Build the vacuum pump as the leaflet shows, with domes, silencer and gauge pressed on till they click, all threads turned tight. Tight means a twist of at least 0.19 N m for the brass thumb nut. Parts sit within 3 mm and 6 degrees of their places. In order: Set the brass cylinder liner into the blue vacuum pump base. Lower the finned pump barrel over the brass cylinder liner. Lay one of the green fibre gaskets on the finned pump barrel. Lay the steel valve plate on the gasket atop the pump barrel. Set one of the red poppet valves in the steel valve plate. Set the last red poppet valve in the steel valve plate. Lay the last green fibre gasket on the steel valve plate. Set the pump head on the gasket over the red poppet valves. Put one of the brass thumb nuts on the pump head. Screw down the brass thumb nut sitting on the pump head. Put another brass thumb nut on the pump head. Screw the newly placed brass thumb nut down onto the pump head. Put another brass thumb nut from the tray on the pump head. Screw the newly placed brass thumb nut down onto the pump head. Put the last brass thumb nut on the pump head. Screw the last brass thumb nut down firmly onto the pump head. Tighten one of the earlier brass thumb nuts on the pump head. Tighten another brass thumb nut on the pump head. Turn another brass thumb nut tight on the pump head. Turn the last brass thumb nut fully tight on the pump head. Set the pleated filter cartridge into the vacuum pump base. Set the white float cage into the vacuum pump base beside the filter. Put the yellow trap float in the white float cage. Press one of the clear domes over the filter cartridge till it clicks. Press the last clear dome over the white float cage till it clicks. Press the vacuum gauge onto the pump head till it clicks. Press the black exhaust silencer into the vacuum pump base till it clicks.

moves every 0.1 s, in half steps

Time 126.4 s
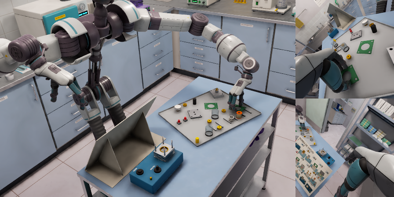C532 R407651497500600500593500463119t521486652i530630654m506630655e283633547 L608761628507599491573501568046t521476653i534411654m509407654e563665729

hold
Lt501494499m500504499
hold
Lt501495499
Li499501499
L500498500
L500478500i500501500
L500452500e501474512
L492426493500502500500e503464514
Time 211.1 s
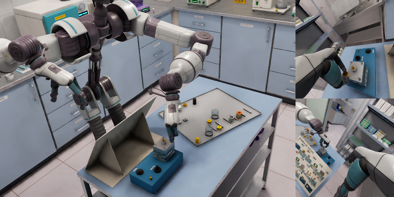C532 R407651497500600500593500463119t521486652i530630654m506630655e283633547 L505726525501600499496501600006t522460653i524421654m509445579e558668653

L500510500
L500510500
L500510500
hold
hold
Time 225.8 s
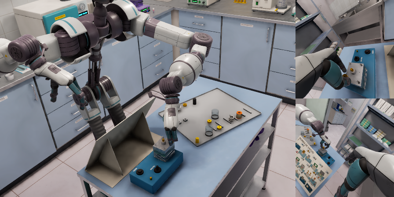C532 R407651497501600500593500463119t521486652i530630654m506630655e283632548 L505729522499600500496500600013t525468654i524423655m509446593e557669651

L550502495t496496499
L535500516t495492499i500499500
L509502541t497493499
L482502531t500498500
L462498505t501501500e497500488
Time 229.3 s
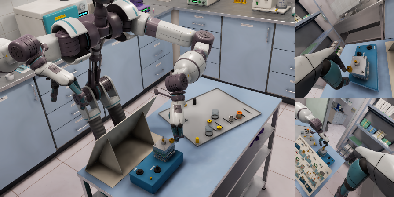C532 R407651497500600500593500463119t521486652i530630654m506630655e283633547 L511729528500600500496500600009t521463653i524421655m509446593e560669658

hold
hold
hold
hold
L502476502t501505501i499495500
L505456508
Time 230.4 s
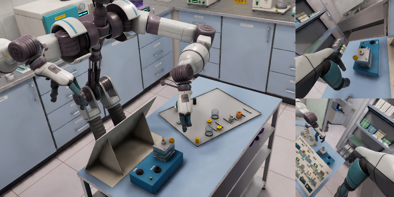C532 R407651497501600500593500463119t521486652i530630654m506630655e283633548 L522725544500600500490500599016t521468653i523416655m509446593e566665676

L561534582500492500500e511506597
L558538584500490500500e507506597
L560536584502490500500e502502594
L560534584502492500500e498500592
L560536584500492500500e496498592
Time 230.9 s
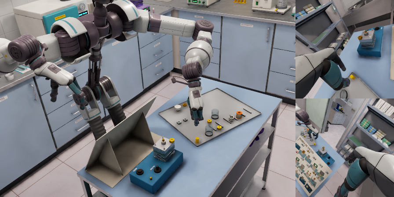C532 R407650497501600500593499463119t521486652i530630654m506630655e283632548 L539735566500600500482500598016t521468653i523416655m509446593e567666703

L558540584500490500500e492498590
L561536582500490500500e490494588
L563536582500490500500e486492583
L559542582502492500500
L557540576500492500500
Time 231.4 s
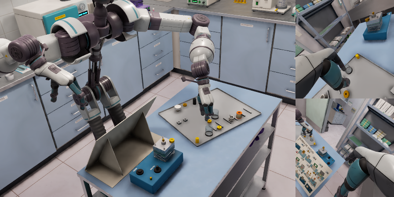C532 R407651497501600500593500463119t521486652i530630654m506630655e283633548 L555745589500600500473500596016t521468653i523416655m509446593e564665726

L547546567500492500500
L531546544
L515540519
L504524504
L500508500
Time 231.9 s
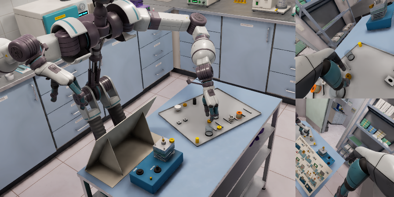C532 R407651497500600500593500463119t521486652i530630654m506630655e283633548 L562756599499600500470500595016t521468653i523416655m509446593e561667735

hold
hold
hold
hold
hold
hold
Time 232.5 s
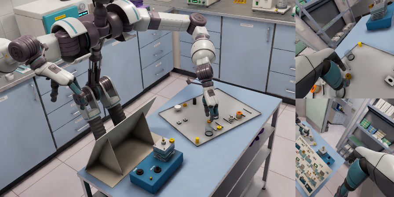C532 R407651497500600500593500463119t521486652i530630654m506630655e283633547 L562756599500600500470500595016t521468653i523416655m509446593e561667735

hold
L498512500500498500500
L498524498
L498528498e501508490
L500524500
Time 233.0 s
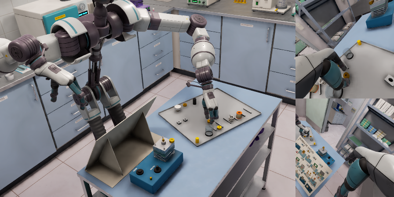C532 R407651497500600500593500463119t521486652i530630654m506630655e283633547 L562760599500600500469500595016t521468653i523416655m509446593e561668734

L500514500
hold
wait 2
Lt500498500i500502500
Lt500494500i500505500
hold
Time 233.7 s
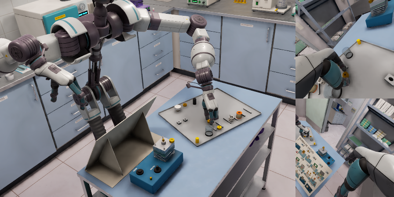C532 R407651497500600500593500463119t521486652i530630654m506630655e283633547 L562761599500600500469500595013t521466653i523418655m509446593e560669733

L500500500500498500500t500495500i501505500
Lt500500499i501505500
Lt500497499i500503499m500500499
Lt501493498i501506498m500500497
Lt501489498i501507498m500501496
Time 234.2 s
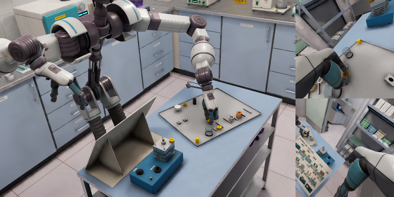C532 R407651497500600500593500463119t521486652i530630654m506630655e283633547 L562761599500600500468500595008t522463653i524422655m509446591e560669733

Lm500500496
Li501508498m500500496
L500496500i501509498m500500496
L500476500t501492498m500500496
L496452498500502500500
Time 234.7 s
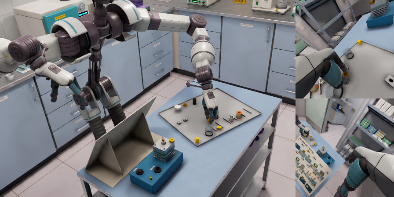C532 R407651497500600500593500463119t521486652i530630654m506630655e283633547 L562758599500600500468500595007t521461653i523421655m509446585e561668734

L483430485m500500496
L468422468500504500500
L450432446502506500500m500500496e517486455
L439448432502506500500e521496433
L431458425500506500500e517506425
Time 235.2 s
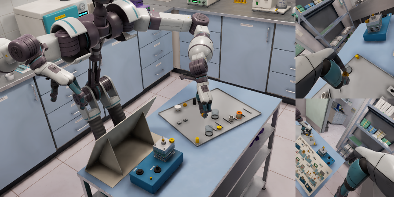C532 R407651497500600500593500463119t521486652i530630654m506630655e283633548 L550741587500600500473500596007t521461653i523421655m509446580e564665726

L429462427500508500500m500498498e515508421
L429456425500508500500e514502417
L429460427500508500500
L431456425500508500500
L429462427500508500500
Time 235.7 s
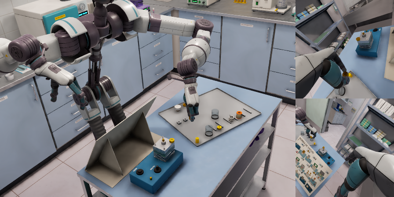C532 R407651497500600500593500463119t521486652i530630654m506630655e283633547 L531730567500600500480500598008t521461653i523421655m509444578e567666703

L429462427500506500500e500498406
L429462425500506500500e497492402
L429466423500508500500e493494399
L427472425498508500500e487500401
L425478423498508500500e481502400
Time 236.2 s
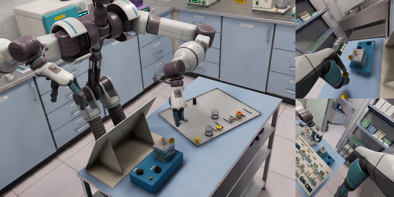C532 R407651497500600500593500463119t521486652i530630654m506630655e283633547 L511721546500600500486500599008t521461653i523421655m509444578e565666676

L425480423498508500500e475500398
L425488423500508500500e469500400
L425494423500508500500e465502401
L427498423498508500500e460504407
L433510431498506500500e460510417
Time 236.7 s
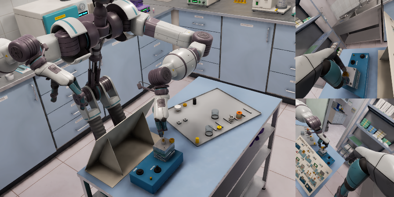C532 R407651497500600500593500463119t521486652i530630654m506630655e283633547 L491719525500600501494499600008t521461653i523421655m509444578e557666649

L451516451498504500500
L470522470
L487518487498502500500
L498510498
hold
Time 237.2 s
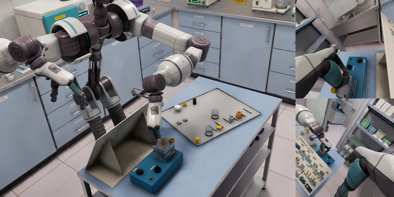C532 R407651497500600500593500463119t521486652i530630654m506630655e283633547 L485723519501600500496500600008t521461653i523421655m509444578e552669640

L500502500
hold
L500502500
hold
hold
hold
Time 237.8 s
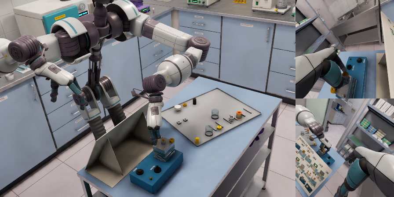C532 R407651497500600500593500463119t521486652i530630654m506630655e283633547 L485723519500600500496500600008t521461653i523421655m509444578e552669640

L498502502
L496506504500500498500
L498508502
L500508500
L500510500
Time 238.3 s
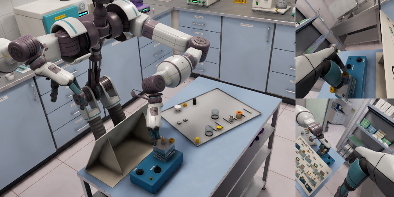C532 R407651497500600500593500463119t521486652i530630654m506630655e283633547 L485725520501600500496500600008t521461653i523421655m509444578e551670640

L500510500
L500510500
L500510500
L500510502
L500508500
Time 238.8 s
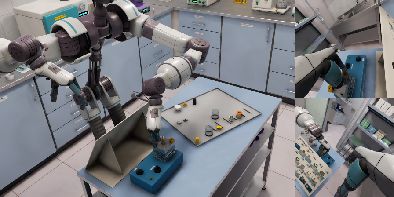C532 R407651497500600500593500463119t521486652i530630654m506630655e283633547 L485728520501600500496500600008t522461653i523421655m509444578e551672641

L500504500
L500500500
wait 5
Lt502493498
Lt501497499i501504499
Lt499500500i500499500
Lt500501500
hold
L504500498t500501500i500499500
L519502491502500502500t500502500i500498500
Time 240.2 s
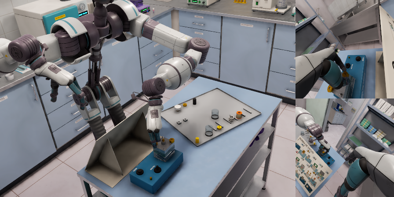C532 R407651497500600500593500463119t521486652i530630654m506630655e283633547 L485728520501600500496500600011t522464653i523420655m509444578e551672641

L533504486t500502500
L526504506500500502500
L510502527
L502500526m500501506
Lm500501507
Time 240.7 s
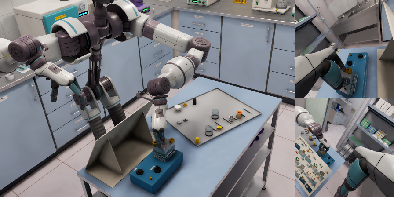C532 R407651497500600500593500463119t521486652i530630654m506630655e283633547 L490728522500600500496500600014t521466653i523418655m509444579e553672645

Lm500500507
Lm499500507
Lm499501506
Lm500501505
L490500499t500497500i500503500m500500504
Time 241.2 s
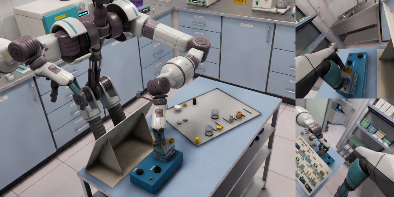C532 R407651497500600500593500463119t521486652i530630654m506630655e283633547 L490729522500600500496500600013t521465653i523418655m508446591e553672645

L472500498t500497499i500505499m500500502
L458500499t500499500i500501500
L448500504t500499500i501505499e487502479
L456502495t500497500i501511498m500500499e486500475
L478500468t501493498i502514497m500501496e480498465
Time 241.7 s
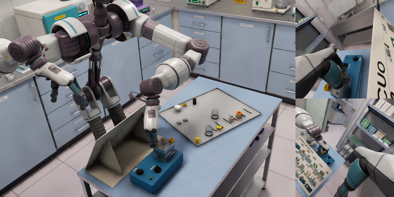C532 R407651497500600500593500463119t521486652i530630654m506630655e283633547 L481729521500600500496500600009t522463653i523421655m508446592e550673640

L505500462t500492498i501510498
L531500484t499502501i499496501m500500502
L544500503t499505502m500500503
L552500506t494506501
L549502511t491503500m500499501
